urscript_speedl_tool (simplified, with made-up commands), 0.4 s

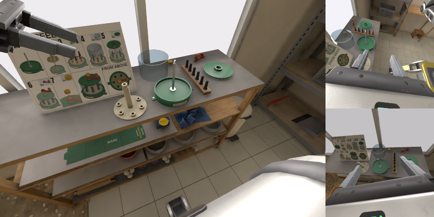R 189 19 347, -45 54 71, 82 -5 57, 110. L -189 124 281, 79 53 31, 35 2 -94, 62. Base. Head -23 49. Camera 466, 0 76 65, 100 0 0

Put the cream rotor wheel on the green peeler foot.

right: speedl(in_tool([0.000, 0.000, 0.000, 0.00, 0.00, 0.00]), a=5)
right: rq_move(0)
left: speedl(in_tool([-0.117, -0.023, 0.068, 0.51, -0.07, -0.36]), a=5)
left: rq_move(112)
set_base([0.000, 0.000, 0.000])
set_head([0.00, 0.00])
